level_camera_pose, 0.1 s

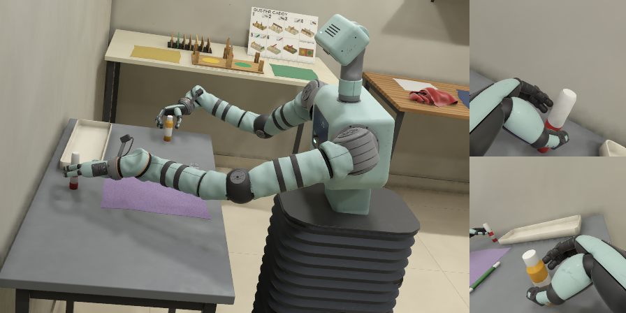R -114 755 2012, 7 42 -90, -100 0 -8, 41, tips 13 13 105, 18 66 106, 4 66 105. L -329 746 1534, -64 42 65, 71 0 70, 41, tips 13 -13 105, 18 -67 106, 4 -66 105. Base. Camera 811, 6 38 92, 99 -16 0
R472689753507542410400500492041t500500500i500500500m500500500 L418686634436542565571500570041t500500500i500500500m500500500 B500500500

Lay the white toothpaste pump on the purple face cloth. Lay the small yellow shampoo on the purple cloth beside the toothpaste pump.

R472689752507542410400500492031t500506499i500495499m500496499 L417687634436542564571500571036t500496500i500506500m500505500
